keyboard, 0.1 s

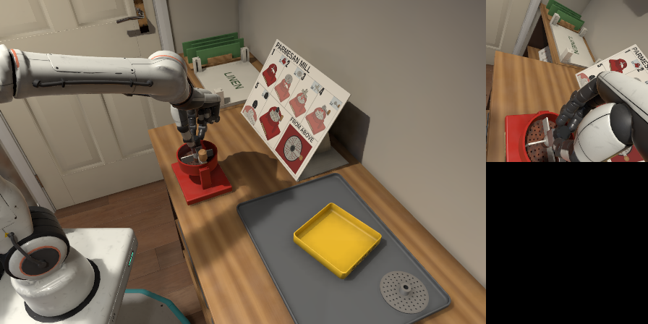R -161 617 818, 0 100 -1, 25 1 97, 20, tips 22 44 176, 34 86 178, 8 87 178, -14 61 80, -31 60 73. Camera 786, -3 66 75, 100 4 0

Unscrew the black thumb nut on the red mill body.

> q7 x15
